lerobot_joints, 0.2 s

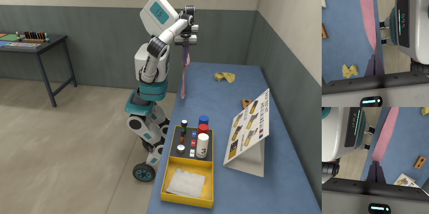R joints 161 34 -109 105 -29 99 148, 270 -129 330, 0 4 -100, 99 15 1, 2. L joints 143 33 -87 103 -37 106 -12, 276 113 330, 0 -3 -100, -100 3 -1, 2. Torso joints 280. Base. Camera 331 -1447 888, -14 81 -57, 99 16 -1
{"right_j1.pos": 160.8, "right_j2.pos": 34.5, "right_j3.pos": -108.5, "right_j4.pos": 104.7, "right_j5.pos": -28.8, "right_j6.pos": 99.1, "right_j7.pos": 147.9, "right_grip.pos": 1, "left_j1.pos": 143.1, "left_j2.pos": 33.3, "left_j3.pos": -87.4, "left_j4.pos": 102.6, "left_j5.pos": -37.5, "left_j6.pos": 106.1, "left_j7.pos": -12.2, "left_grip.pos": 2, "t1.pos": 280.1, "forward.pos": 0.0, "left.pos": 0.0, "turn_left.pos": 0.0}

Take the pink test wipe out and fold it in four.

{"right_j1.pos": 158.6, "right_j2.pos": 33.9, "right_j3.pos": -109.5, "right_j4.pos": 103.3, "right_j5.pos": -31.4, "right_j6.pos": 98.4, "right_j7.pos": 146.2, "right_grip.pos": 3, "left_j1.pos": 141.0, "left_j2.pos": 32.8, "left_j3.pos": -88.2, "left_j4.pos": 101.2, "left_j5.pos": -40.4, "left_j6.pos": 105.9, "left_j7.pos": -14.2, "left_grip.pos": 4, "t1.pos": 280.1, "forward.pos": 0.0, "left.pos": 0.0, "turn_left.pos": 0.0}
